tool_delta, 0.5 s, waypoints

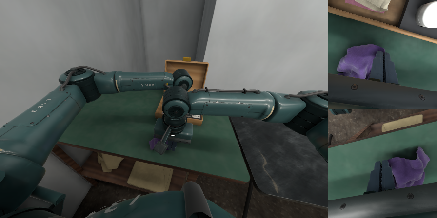R 30 361 225, 1 100 5, -98 0 21, 2. L 58 362 349, 0 100 5, 98 1 -18, 2. Base. Head 13 39. Camera 410, 0 63 78, 100 0 0

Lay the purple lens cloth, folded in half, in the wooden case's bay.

R501461524500500500501 L498539524500498499501 B500500500 E501500
